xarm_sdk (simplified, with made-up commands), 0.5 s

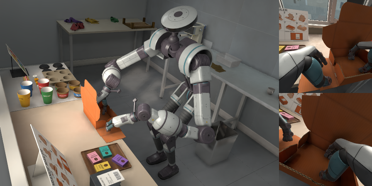R 682 -39 774, 3 11 -99, 100 0 3, 56, tips 21 20 153, 29 97 155, 6 96 155. L 658 147 789, 4 -59 -81, -100 -6 -1, 49, tips 22 -22 153, 30 -92 154, 6 -93 155. Base. Camera 1297 1310 1784, -50 -72 -48, -85 52 11
right.set_servo_cartesian([682.4, -39.0, 774.0, 178.1, -6.2, 90.2])
right.set_gripper_position(398)
right.move_thumb(21.3, 20.2, 153.1)
right.move_index(29.4, 96.6, 154.6)
right.move_middle(5.6, 96.0, 154.6)
left.set_servo_cartesian([657.7, 146.7, 789.0, -179.1, -36.3, -87.2])
left.set_gripper_position(353)
left.move_thumb(22.0, -22.5, 153.4)
left.move_index(29.7, -91.9, 154.5)
left.move_middle(5.5, -92.6, 154.7)
base.move(0.0, 0.0, 0.0)

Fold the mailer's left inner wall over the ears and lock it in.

right.set_servo_cartesian([680.9, -39.1, 753.3, 177.2, -6.4, 90.4])
right.set_gripper_position(503)
right.move_thumb(22.9, 8.1, 154.0)
right.move_middle(5.1, 100.4, 156.4)
left.set_servo_cartesian([592.7, 217.2, 775.3, -172.8, -48.6, -77.0])
left.set_gripper_position(348)
left.move_thumb(21.3, -23.4, 153.4)
left.move_index(29.9, -91.4, 154.5)
left.move_middle(6.1, -93.2, 154.0)
base.move(0.0, -0.1, 0.0)
